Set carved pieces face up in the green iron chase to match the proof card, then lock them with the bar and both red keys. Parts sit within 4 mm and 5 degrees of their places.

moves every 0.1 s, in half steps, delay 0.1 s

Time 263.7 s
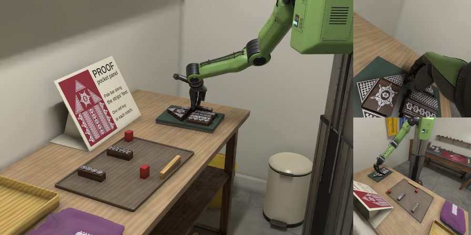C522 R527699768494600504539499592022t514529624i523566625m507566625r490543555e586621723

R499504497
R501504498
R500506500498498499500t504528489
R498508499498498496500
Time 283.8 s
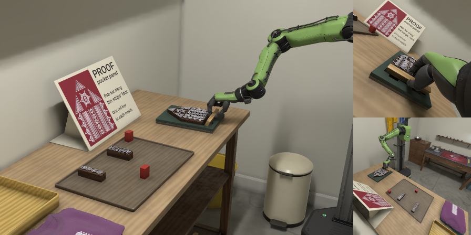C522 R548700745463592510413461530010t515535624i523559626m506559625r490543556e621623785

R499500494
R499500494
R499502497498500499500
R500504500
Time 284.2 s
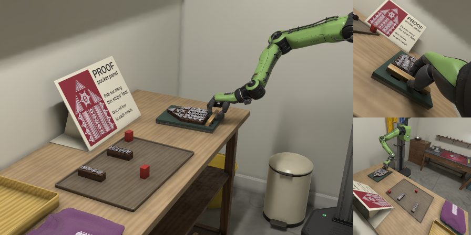C522 R548700744463592510413462530010t515534624i523559626m506559625r490543556e622625785

R500506500
R500506500501500498500
R500506500
R499508502499500497500
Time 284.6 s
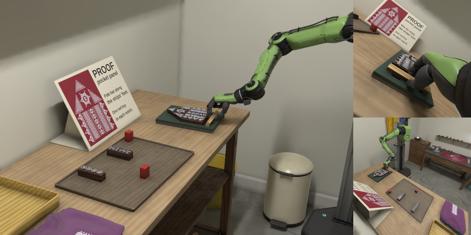C522 R548701744464593510412463530010t515535624i523559626m506559625r490543556e622627785

hold
hold
hold
Rt501514495i499491497m499492496
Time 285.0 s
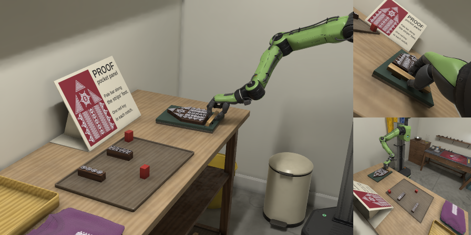C522 R548701744464593509412463531009t515536624i524560626m507560625r490543556e623628785

Rt500499500i500499500m500499500
Rt500498500i500501500m500501500
Rt500496500i499502499m500502499
Rt500495501i499502499m500502499
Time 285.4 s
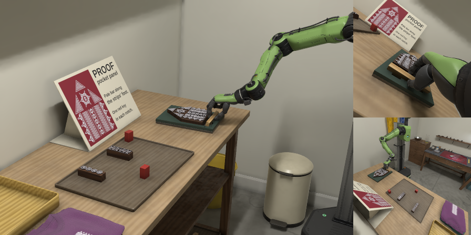C522 R548702744464593509412463531012t515536623i524563627m506563626r490543556e623628785

Rt500494501i500502499m500502499
Rt501493502i500501500
Rt501492502
R496498502500500500500t501491502
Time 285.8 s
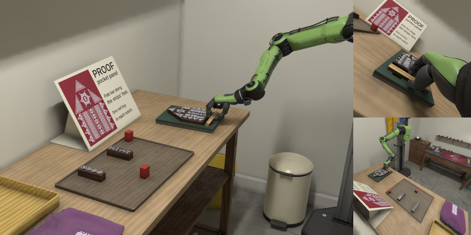C522 R548702744464593509412463531015t515536622i523566626m506566625r490543556e623628785

R498492503501500503500t501490502
R500480504501500506500t501489502m500499500
R504466505504500509500t501491502m500498500
R501444498508502514500t500498501r500499502
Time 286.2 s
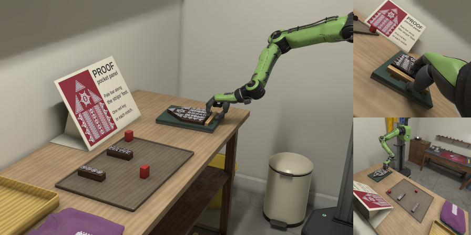C522 R547699745462592510413461530024t516526624i523566626m506565625r490543556e621625785

R495424485512504519500t499503500i500499500r500499505
R491426477511508516500t499499499i500504499m500506500r500499505
R493452477504514509500r500499506
R498478458494514498500r500499505
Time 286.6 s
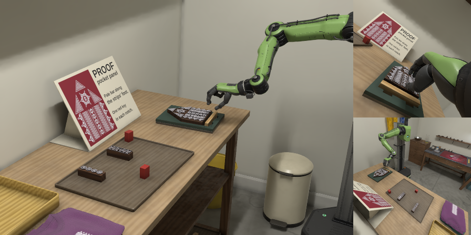C522 R546685742452586518420449531026t515526624i523567625m506567625r490542561e616616783

R500492425484510488500t500499500r500499504
R500496398481508481500
R502496392485506479500
R503492398489504476500
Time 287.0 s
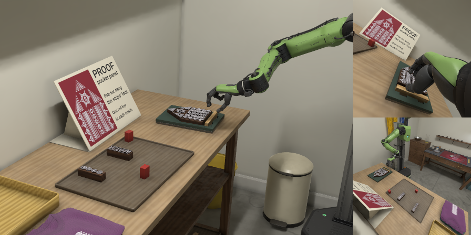C522 R547684726462592512418461542031t515524624i523570625m506570625r490541566e620634776

R504492403493500474500
R506492407494498472500
R509490407498494470500
R511490415499492471500
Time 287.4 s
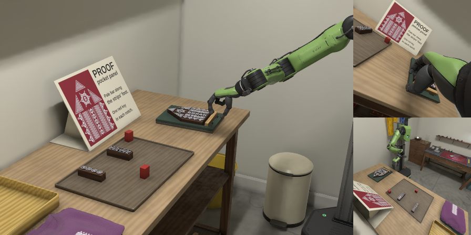C522 R548683705481598507413480544031t515524624i523570625m506570625r490541566e621648756

R512490432499492476500
R511494457500494486500
R505496482
hold
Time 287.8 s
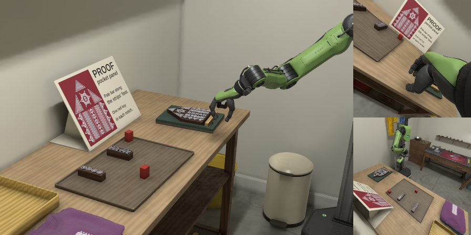C522 R551681693496600506408494539031t515524624i523570625m506570625r490541566e620651739

R500500500500500500500
hold
B503500499
B511500495
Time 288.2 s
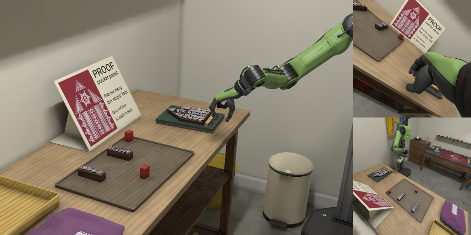C522 R551681693496600506408494539031t515524624i523570625m506570625r490541566e620651738

R498500499 B524500489
B538499483
B550499479
B558499476
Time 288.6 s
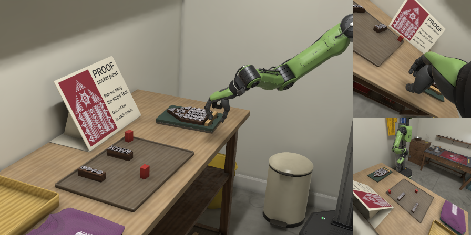C522 R544681690496600506410494543031t515524624i523570625m506570625r490541566e616651733

B563499475
R500500500 B564498472
B562498473
B557499477
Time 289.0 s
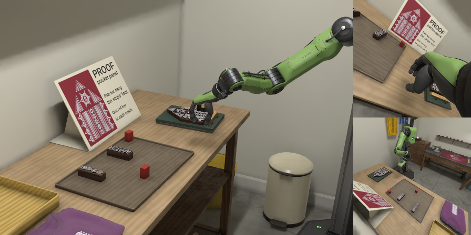C522 R527681682497600507413494550031t515524624i523570625m506570625r490541566e603651720

B548499482
B537499485
B523500490
B511500497
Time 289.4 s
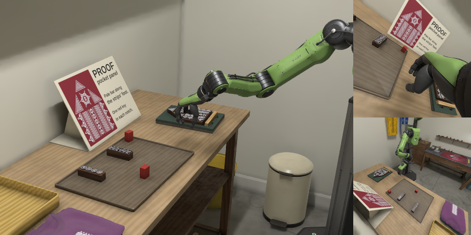C522 R515681676497600507416494554031t515524624i523570625m506570625r490541566e592651710

B509500501
B519500503
B534500504
B547500506
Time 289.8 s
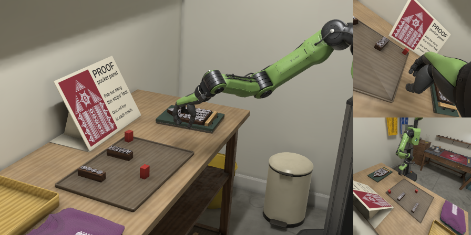C522 R512680672497600506416494554031t515524624i523570625m506570625r490541566e588651706

B556500508
B562500509
B564500508
B563501508
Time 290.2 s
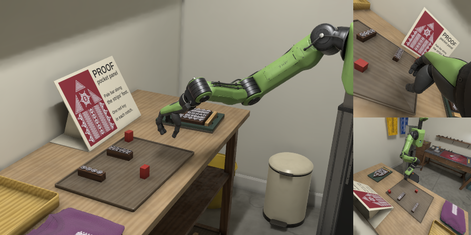C522 R497681649497600507415494552031t515524624i523570625m506570625r490541566e574651687

B558501508
B550500506
B539500503
B526500503
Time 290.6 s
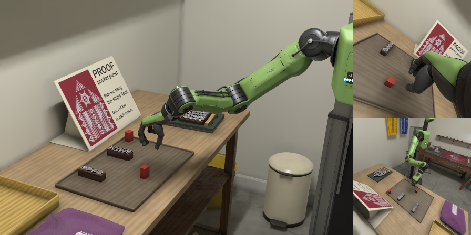C522 R483681627497600507414494550031t515524624i523570625m506570625r490541566e559651665

hold
hold
hold
hold
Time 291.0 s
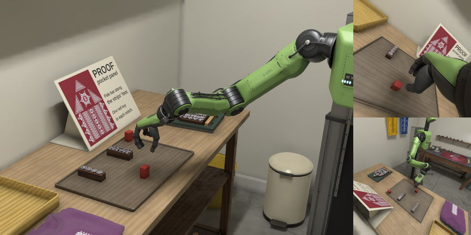C522 R481681622497600507414494550031t515524624i523570625m506570625r490541566e555651659

hold
hold
hold
hold
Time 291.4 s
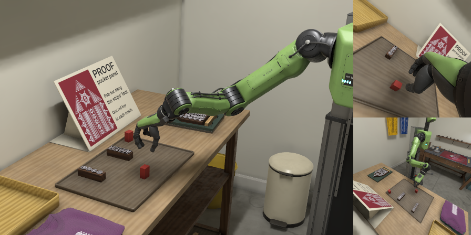C522 R481681623497600507414494550031t515524624i523570625m506570625r490541566e555651659

R499510497498500499500
R496522495
R495534492497502498500
R494542491494502498500
